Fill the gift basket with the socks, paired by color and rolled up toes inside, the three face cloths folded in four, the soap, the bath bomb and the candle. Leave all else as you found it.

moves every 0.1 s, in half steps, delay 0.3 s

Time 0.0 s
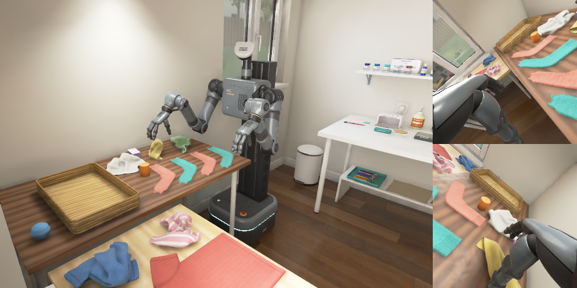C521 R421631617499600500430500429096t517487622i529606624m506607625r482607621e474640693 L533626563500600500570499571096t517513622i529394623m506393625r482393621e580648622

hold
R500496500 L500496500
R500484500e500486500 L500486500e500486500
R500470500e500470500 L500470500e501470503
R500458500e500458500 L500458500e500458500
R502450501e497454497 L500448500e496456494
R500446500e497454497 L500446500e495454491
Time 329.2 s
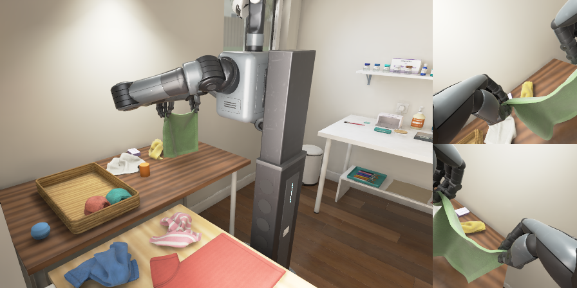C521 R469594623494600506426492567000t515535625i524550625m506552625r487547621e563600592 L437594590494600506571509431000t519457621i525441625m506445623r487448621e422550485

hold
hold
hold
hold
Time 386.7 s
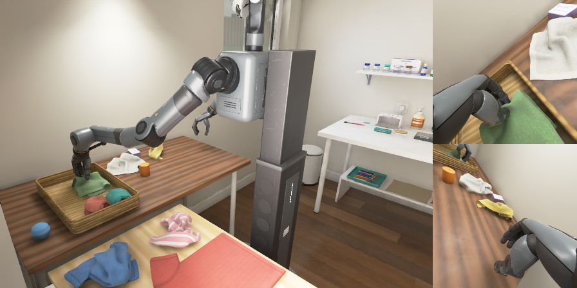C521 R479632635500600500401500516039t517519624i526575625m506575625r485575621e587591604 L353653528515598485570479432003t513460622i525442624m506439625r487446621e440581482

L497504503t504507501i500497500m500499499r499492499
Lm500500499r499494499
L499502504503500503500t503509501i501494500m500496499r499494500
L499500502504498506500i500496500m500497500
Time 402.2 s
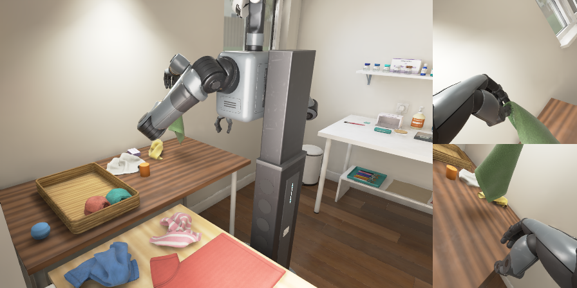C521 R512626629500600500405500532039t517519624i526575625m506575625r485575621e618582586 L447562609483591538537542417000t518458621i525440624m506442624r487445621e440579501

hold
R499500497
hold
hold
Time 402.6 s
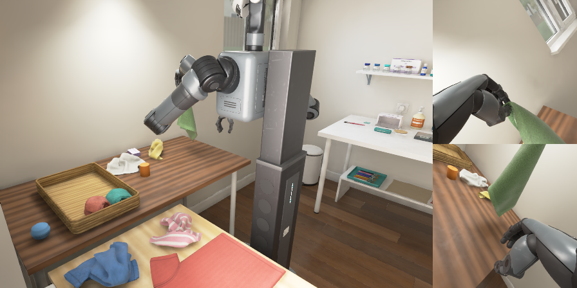C521 R514626629500600500406500533039t517519624i526575625m506575625r485575621e618581585 L456563619485591539532542415000t518458621i525440624m506442624r487445621e442578509

hold
hold
hold
hold
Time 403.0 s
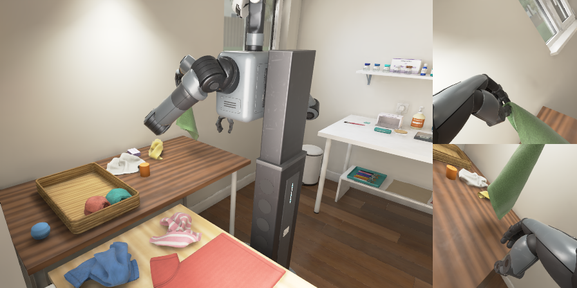C521 R513625629500600500406500533039t517519624i526575625m506575625r485575621e618582585 L456563619486591540532542415000t518458621i525440624m506442624r487445621e442578509

hold
hold
Le489490500
Le462462492
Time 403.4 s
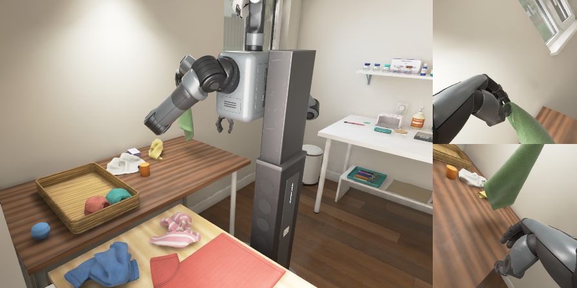C521 R513626629500600500406500533039t517519624i526575625m506575625r485575621e618582585 L456563619486591540532542415000t518458621i525440624m506442624r487445621e442579509

L500498500e441434485
L500498500500500500500e438418484
R500500500 Le443414486
Le451410487
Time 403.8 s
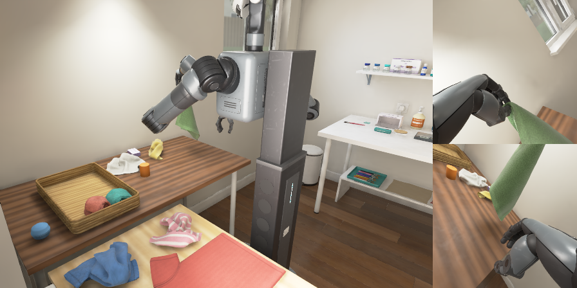C521 R514626629500600500406500533039t517519624i526575625m506575625r485575621e618582585 L456563619485591539532542415000t518458621i525440624m506442624r487445621e439575508

L502498501e459408490
Le467408491
Le476410495
Le482404497
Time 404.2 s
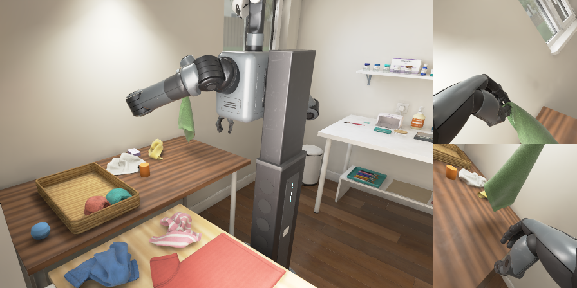C521 R513626629500600500406500533039t517519624i526575625m506575625r485575621e618582585 L456563619485591539532542415000t518458621i525440624m506442624r487445621e427557505

Le488408497
Re500500500 Le496410500
Le500412500
L503500499e506416502
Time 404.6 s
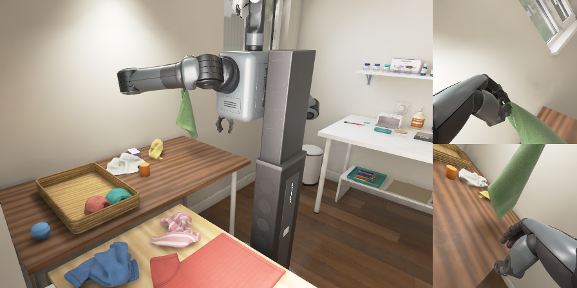C521 R513626629500600500406500533039t517519624i526575625m506575625r485575621e618582585 L456563619485591539532542415000t518458621i525440624m506442624r487445621e420532503

Le512416507
Le518418509
Le522420509
Le528424511
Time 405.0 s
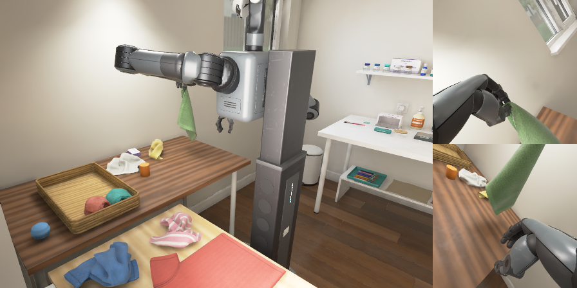C521 R513626629500600500406500533039t517519624i526575625m506575625r485575621e618582585 L456563619485591539532542415000t518458621i525440624m506442624r487445621e422514504

L507500498498492499500e527440519
L517502496499480497500e527464536
L524504492499470497500
L526506493498466499500
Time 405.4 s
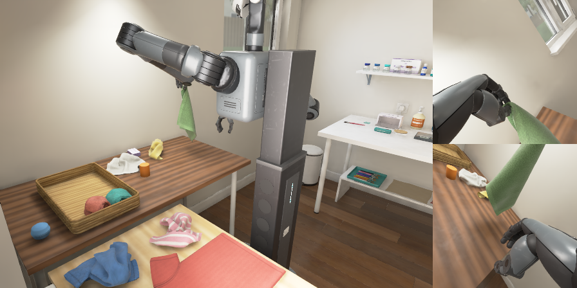C521 R513626629500600500406500533039t517519624i526575625m506575625r485575621e618582585 L456563619485591539533542415000t518458621i525440624m506442624r487445621e425501506

L526506493498466499500
L527506491496466499500
L527504491496466499500e533494554
L526504493499468497500e535496553
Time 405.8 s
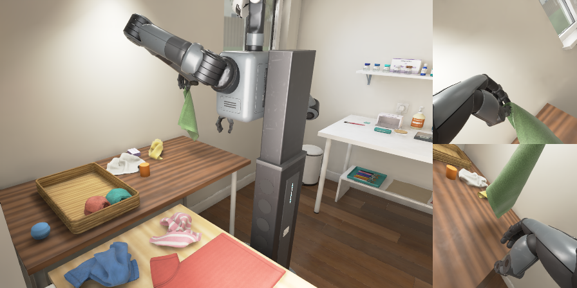C521 R513626629500600500406500533039t517519624i526575625m506575625r485575621e618582585 L460564618479591535549541423000t518458621i525441624m506442624r487445621e430496515

L526504493499468497500
L526504493498466499500e538498550
L524506492496466499500e545494550
L526504493496468499500m500504498e543500545
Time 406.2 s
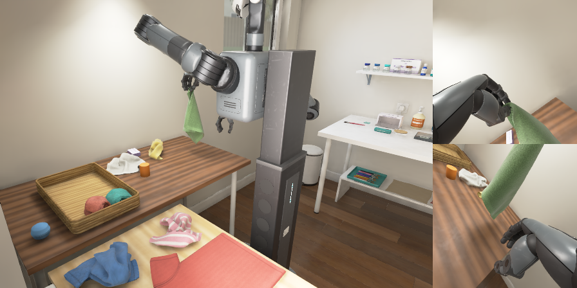C521 R513626629500600500406500533039t517519624i526575625m506575625r485575621e618582585 L466565616473592528568539437000t517458621i525441624m506442624r487445621e437495526

L526504493498468499500e537510543
L524506492499466497500e540506540
L524506492499466497500e548494536
L524504492498466499500e556486533
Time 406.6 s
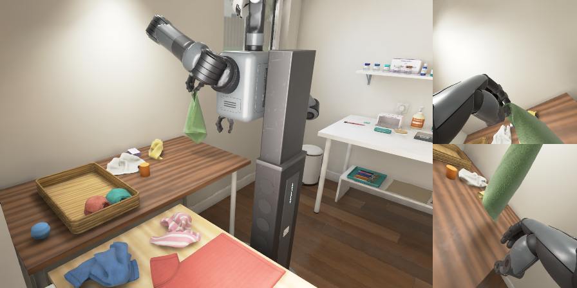C521 R514626629500600500406500533039t517519624i526575625m506575625r485575621e618582585 L471566614468593519581537455000t516458621i525441624m506442624r487445621e445495536

L526504493496466499500e557484529
L526504493497468497500e556486526
L516514487499470497500e539496520
L495534479499474497500e514514514
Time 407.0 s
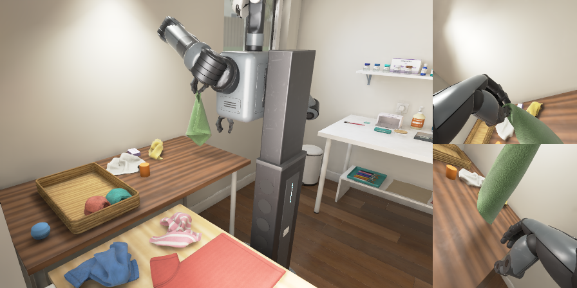C521 R513626629500600500406500533039t517519624i526575625m506575625r485575621e618582585 L476567612466593510591536477000t516458621i525441624m506441624r487445621e455495544

L481548473500476496500e494524509
L477552472500476494500
L474550473500482494500
L474548474500490494500
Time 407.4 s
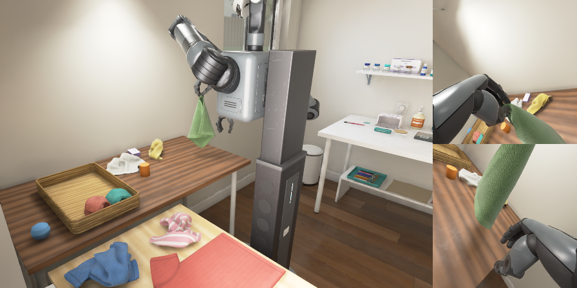C521 R514626629500600500406500533039t517519624i526575625m506575625r485575621e618582585 L479571609466594501594534498000t516458621i525442624m506441624r487445621e464494549

L471544476500496494500
L471544476500498494500
L469546475500498494500
L468544477500498494500t503489496
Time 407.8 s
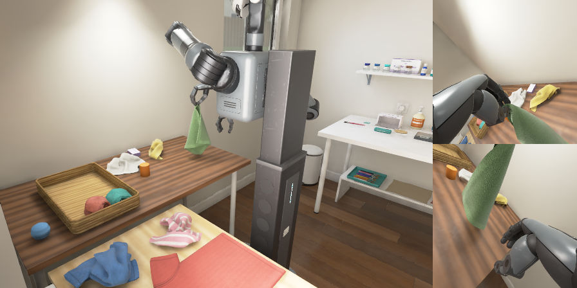C521 R514626629500600500406500533039t517519624i526575625m506575625r485575621e618582585 L473584602471596497595529511000t516458621i525442624m506441624r487445621e458500548

L469544475501498492500
L469544475501498492500e475510486
L471544476500498494500
L474542479501500496500
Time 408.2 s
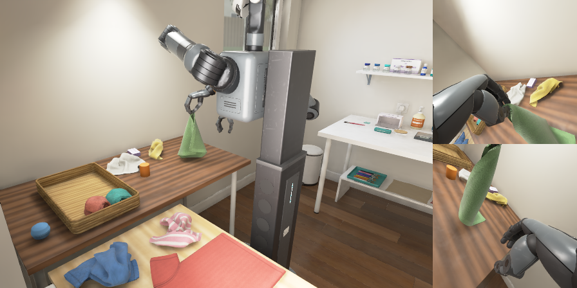C521 R513626629500600500406500533039t517519624i526575625m506575625r485575621e618582585 L468592598475597496596525512000t515458621i525442624m506441624r487445621e453503546

L474542479501504496500
L473540481
L474540479500504496500
L474540479500504496500
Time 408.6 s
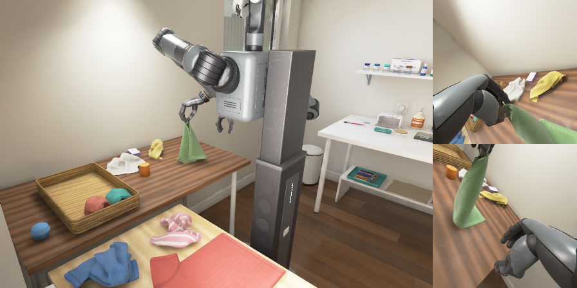C521 R513626629500600500406500533039t517519624i526575625m506575625r485575621e618582585 L461602593480598497597520513000t515458621i525442624m506441624r487445621e448506543

L473540481501504496500
L473540481501504496500
L474540479
L474540479500502496500e472532478
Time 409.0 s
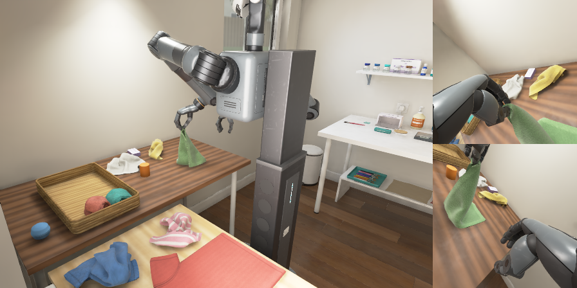C521 R513626629500600500406500533039t517519624i526575625m506575625r485575621e618582585 L456611588483598498598517510000t515458621i525442624m506441624r487445621e443509541

L472540478500508496500e460544465
L466540476501514496500e457548455
L463540473501520498500e455546446
L464540471499522497500e454548437
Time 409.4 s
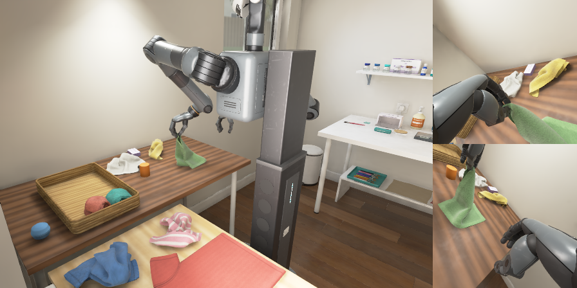C521 R514626629500600500406500533039t517519624i526575625m506575625r485575621e618582585 L450621583486599498599514507000t516458621i525442624m506441624r487445621e436517535

L466538472500520496500e460550433
L466540472501520496500e465548430
L463538473501520496500e471542431
L464542471501520496500e477544428
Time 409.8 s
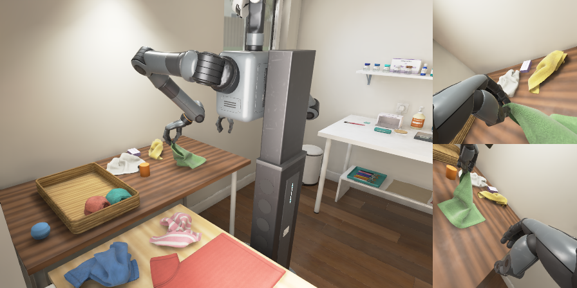C521 R513626629500600500406500533039t517519624i526575625m506575625r485575621e618582585 L443628578488599500599512494000t516458621i525442624m506442624r487445621e429525526

L471530480501516498500e484532442
L485514490500508500500e494516472
hold
hold
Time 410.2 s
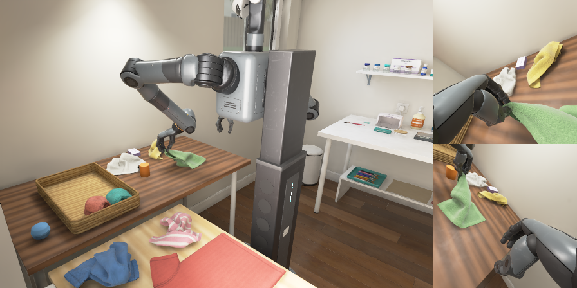C521 R513626629500600500406500533039t517519624i526575625m506575625r485575621e618582585 L436637572491600501597509479000t516458621i525442624m506442624r487445621e422534511

L502500501
hold
hold
L499514497500506496500e498514484
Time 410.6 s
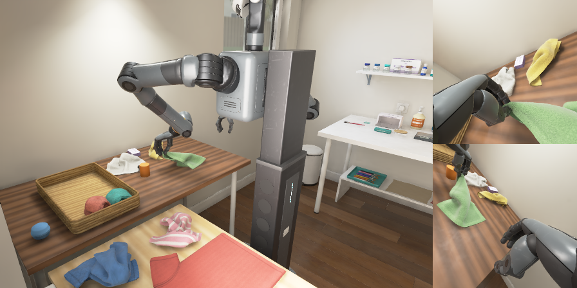C521 R514626629500600500406500533039t517519624i526575625m506575625r485575621e618581585 L434639571491600502597509476000t516458621i525442624m506442624r487445621e422536507

L495528496498514493500e497526471
L491536494498516493500
L491534494498516493500
L494536493498516493500
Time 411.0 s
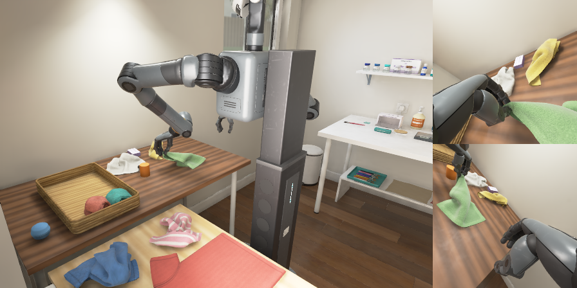C521 R514626629500600500406500533039t517519624i526575625m506575625r485575621e618582585 L434640571492600502596508474000t516458621i525442624m506442624r487445621e421538506

L495532496498514493500
L497520497500508496500t502489496
L499508497501504498500t502490496
L498502499t502494498i500505499m500502500r500499500
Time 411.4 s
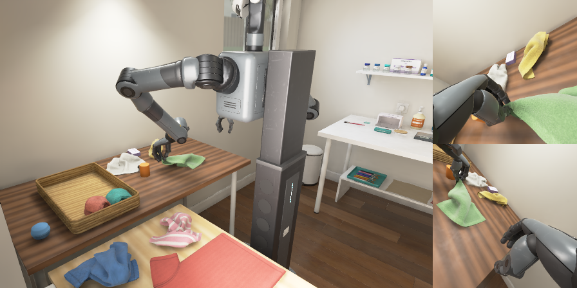C521 R513626629500600500406500533039t517519624i526575625m506575625r485575621e618582585 L433649570499600500592501461000t516458621i525442624m506442624r487445621e421542501

L498500499500502500500t501503500i500500501m500498500r500495500
L498500499t500511502i500496501m500495501r499492500
L500502500m500496501r499494500
L500502500500502500500t500512502i501493500m500494501r499493500
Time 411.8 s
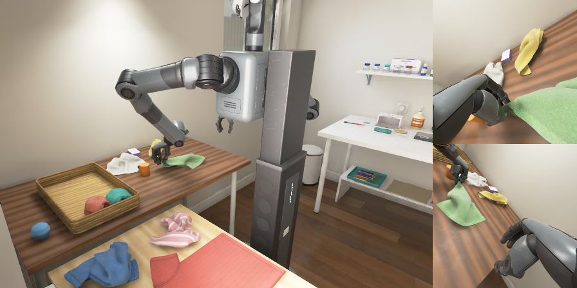C521 R513626629500600500406500533039t517519624i526575625m506575625r485575621e618582585 L432651569500600500591500458000t517458621i525442624m506442624r487445621e421542501

L500502500t500505501i500497500m500498500r500497500
Lt500506500i501494500m500494500r499494500
L500502500500502500500t500501500i500499500m500498500r500498500
Lt500506500i501494500m500494500r499494500
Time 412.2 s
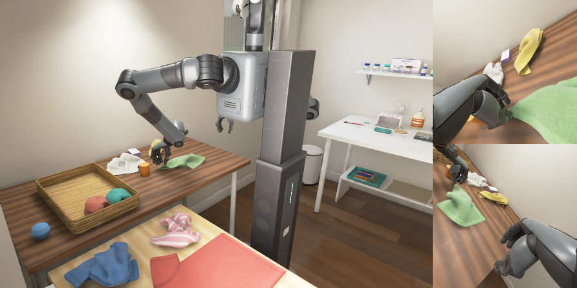C521 R513626629500600500406500533039t517519624i526575625m506575625r485575621e618582585 L432651569500600500590500457015t517469623i525437625m506437625r486437621e421542500

L501500498t500502500i500498500m500498500r500498500
L501486496500502500500t500504500i500496500m500495500r500496500
L504472495500504500500t500501500i500499500m500498500r500499500e495478491
L505464498500504500500t500503500i500497500m500497500r500497500e494470493
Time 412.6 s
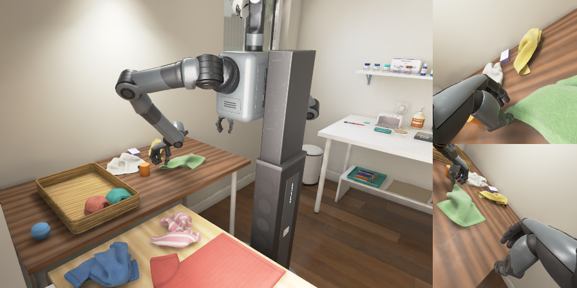C521 R513626629500600500406500533039t517519624i526575625m506575625r485575621e618582585 L432652569500600500590500456025t517474624i525433625m506433625r486432621e421542500

L506466496500504500500e495472491
L506466496t500503500i500498500m500498500r500498500e495474490
L507466494500502500500i500498500r500498500
L506466496500504500500t500502500m500498500
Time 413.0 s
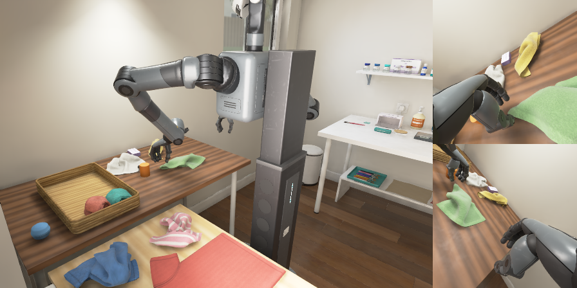C521 R513626629500600500406500533039t517519624i526575625m506575625r485575621e618582585 L433646568500600500589500454032t516477624i526429625m506428625r485428621e420537498

L506468496m500499500
L503480497500502500500
hold
L500500500
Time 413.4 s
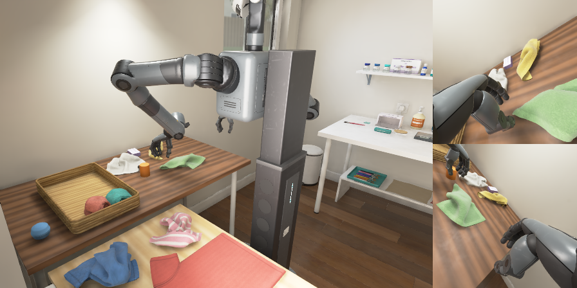C521 R513626629500600500406500533039t517519624i526575625m506575625r485575621e618582585 L434639567500600500588500452037t516480624i526427625m506427625r485426621e419533496

hold
hold
L504502501500502500500
L515506506500504500500
L528512511500508500500e502526505
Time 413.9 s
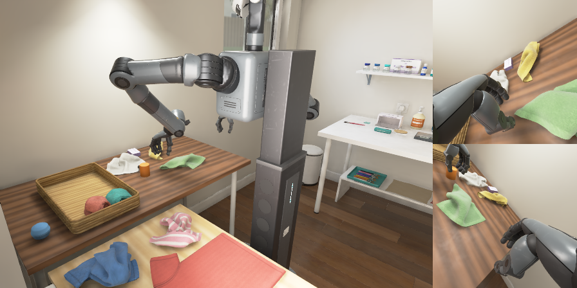C521 R513626629500600500406500533039t517519624i526575625m506575625r485575621e618582585 L434637567500600500587500451038t516480624i526426625m506426625r485426621e419532495

L541516516500512500500e504542501
L554518521502516501500e508558501
L568518525504518500500e513570499
L578518526506520500500e519580497
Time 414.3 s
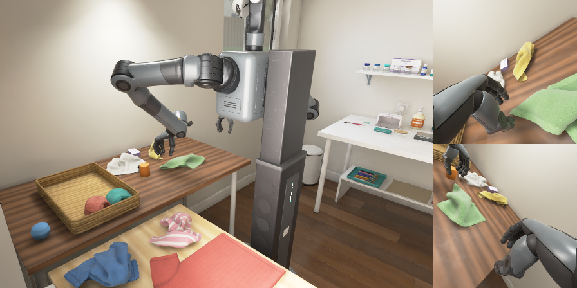C521 R514626629500600500406500533039t517519624i526575625m506575625r485575621e618582585 L439639569500600500585500448038t516480624i526426625m506426625r485426621e419534496

L581514528508518501500e526588493
L581510530510514502500e534594490
L577504528510510502500e543598483
L570498525510506502500e553600474
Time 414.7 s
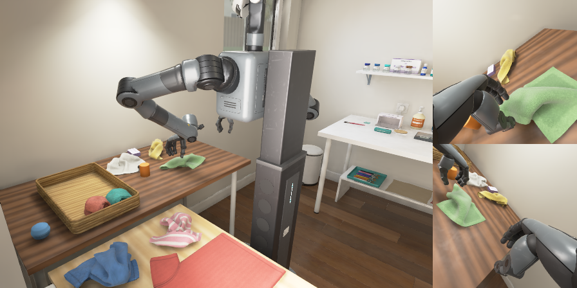C521 R513626629500600500406500533039t517519624i526575625m506575625r485575621e618582585 L454642575500600503577502436038t516480624i526426625m506426625r485426621e422548496

L557492520509500504500e562596469
L544492513507494503500e570590465
L528492505505490504500e573580462
L516492498502488505500e576572461
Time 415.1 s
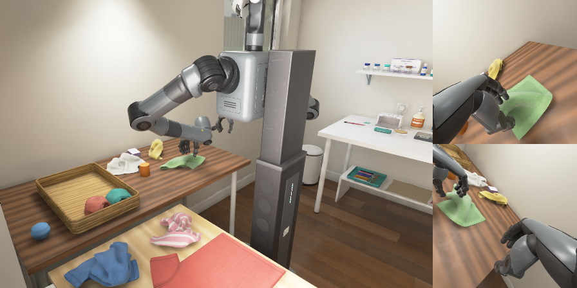C521 R513626629500600500406500533039t517519624i526575625m506575625r485575621e618582585 L470642581499599510573508432038t516480624i526426625m506426625r485426621e431569492

L504496489500484504500e575560463
L496500483496482505500e572550466
L491502479494484504500e565538472
L491504479494486504500e555528474
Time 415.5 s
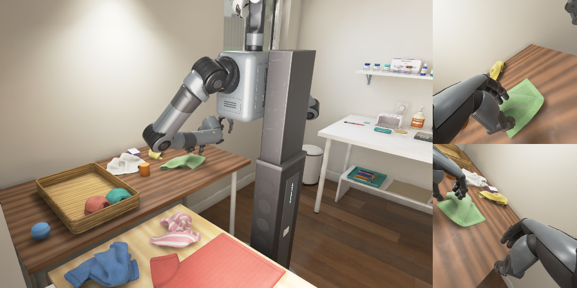C521 R513626629500600500406500533039t517519624i526575625m506575625r485575621e618582585 L475640582495599512578512438038t516480624i526426625m506426625r485426621e447587485

L491506479495488502500e544520481
L493504484495490502500e531514486
L495502491e517506494
hold
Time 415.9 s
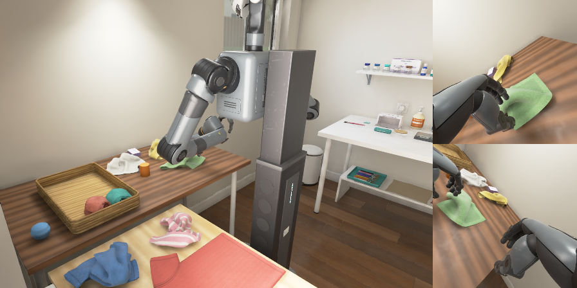C521 R513625629500600500406500533039t517519624i526575625m506575625r485575621e618582585 L473641577491599507584511447038t516480624i526426625m506426625r485426621e461596478

hold
R496502499500498500500 Lt500499500i500501500m500501500r500501500
R478506496500486500500 L500504500
R460512493499474502500t500501500i500499500m500499500r500499500 L500508500r500502500
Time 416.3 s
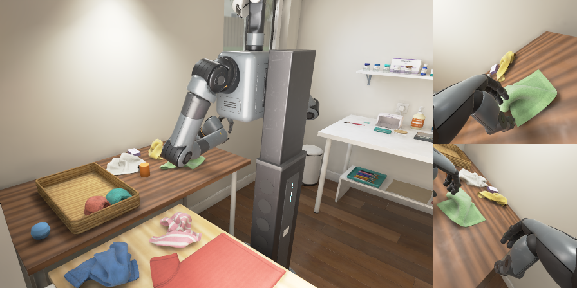C521 R513626629500600500406500533039t517519624i526575625m506575625r485575621e618582585 L472641575490599505586511450038t516480624i526426625m506426625r485426621e465597476

R450516491501468503500 L500510500t500499500i500501500m500501500r500501500
R448516490501468503500 L500510500r500501500
R449514488499468504500 L500510500t501495499i500502499m500502499r500501500
R449514488499468504500t500501500i500499500m500499500r500499500 L500510500t500498500i500502500m500502500r500502500
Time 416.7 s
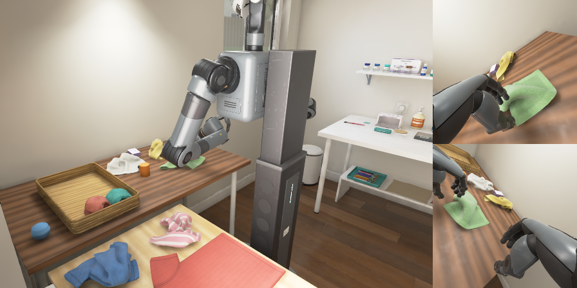C521 R506628627499600500402499517038t517519624i526574625m506574625r485574621e614582593 L472643575490599505586511450036t516479624i526427625m506427625r485427621e465597476

R449516488500468504500 L500508500t500495500i500502500
R449516488500468504500i500499500r500499500 L500508500500498500500t500500501i500500501m500501500r500502500
R449514488500468504500t500501500 L500510500t500498500i500501500m500501500
R449516488499468504500i500499500r500499500 L500510500t500501500
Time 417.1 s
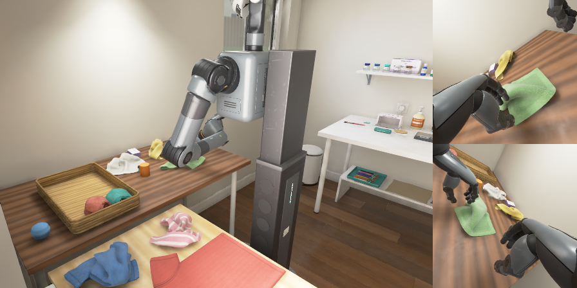C521 R496631625497600499400497496037t517520624i526573625m506573625r485574621e608583601 L472645575490599505586511450031t517477623i526429624m506429624r485429621e465598476

R457518489499468504500m500499500 L500508500
R465522491499468504500t500501500i500499500 L500508500
R469524490499470504500 L500508500
R469524490499470504500t500501500i500499500r500499500 L500508500
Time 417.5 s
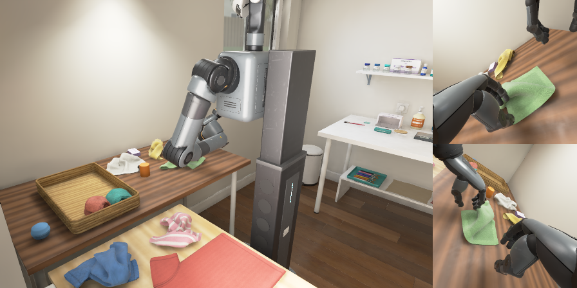C521 R484635623495600498405495469035t517521624i526572625m506573625r485573621e595583611 L472647576490599505586511450029t517476624i526430624m506430625r485430621e466598476

R469524490499470502500 L501510498
R468524489497470501500t500501500 L501510498
R468524489497470503500m500499500 L500510500
R469524490499470504500t500501500i500499500m500499500 L500508500
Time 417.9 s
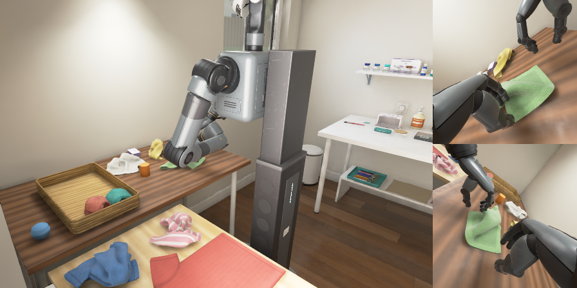C521 R478640621494600496413492451034t517521624i526571625m506572625r485572621e587583614 L472649576490599505586511450029t517476624i526430624m506430625r485430621e466598476

R469524490499470502500 L500508500
R472524489499472502500 L500510500
R481524493499482502500 L500512500
R494524498 L500514500
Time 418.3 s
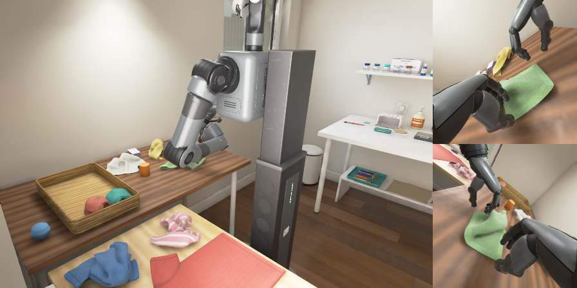C521 R471646619493600493427490432032t517522624i526571625m506571625r485572621e576584617 L472651575490599505586511450029t517476624i526430624m506430625r485430621e467598476

R502524501 L502514501
R502524501 L503514499
R500524500 L500514500e495498502
R500522500 L498512499e493498502
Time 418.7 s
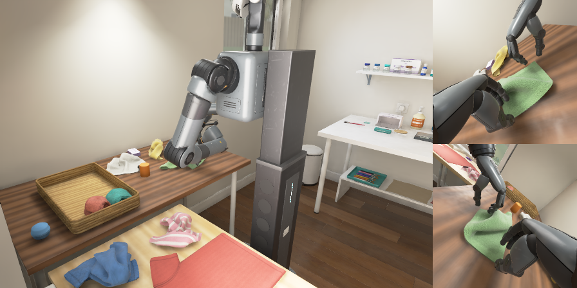C521 R468651617493599492435489425032t517522624i526570625m506571625r485572621e567585618 L472653576490599505586511450029t517476624i526430624m506430625r485430621e467598476

R498514499 L498508499
hold
hold
hold
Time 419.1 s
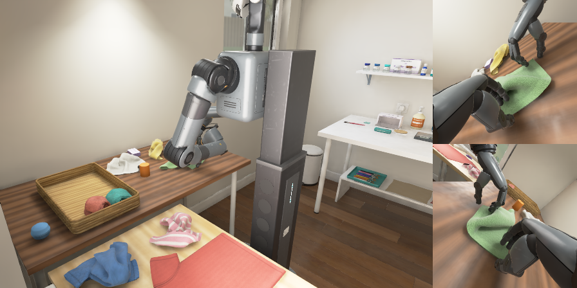C521 R468656617494599492435490425032t517522624i526570625m506571625r485572621e565586616 L472656575490599505586511450029t517476624i526430624m506430625r485430621e467598477

hold
R500502500 L500502500
L500504500
R501504498
L500502500
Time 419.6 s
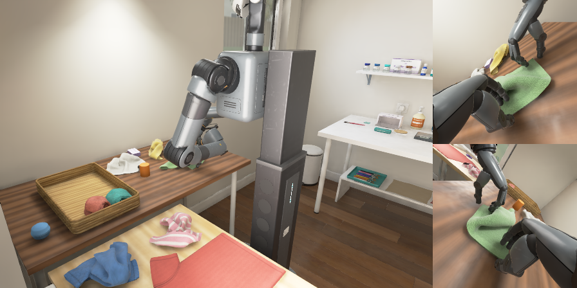C521 R468656617493599492435490425032t517522624i526570625m506571625r485572621e565586616 L472656575490599505586511450029t517476624i526430624m506430625r485430621e467598477

R500504500 L500504500
hold
R500504500 L500504500
R500504500
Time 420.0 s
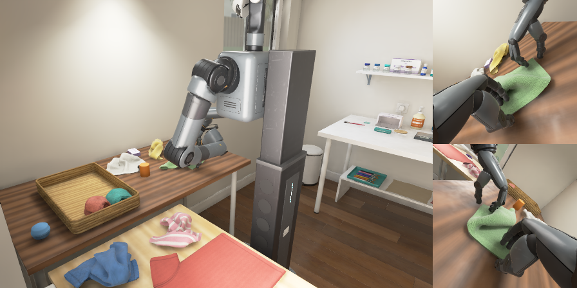C521 R468657617493599492435490425032t517522624i526570625m506571625r485572621e565586616 L472657575490599505586511450029t517476624i526430624m506430625r485430621e467598477

R500504500 Lm500501500
R500504500
hold
L497504501
hold
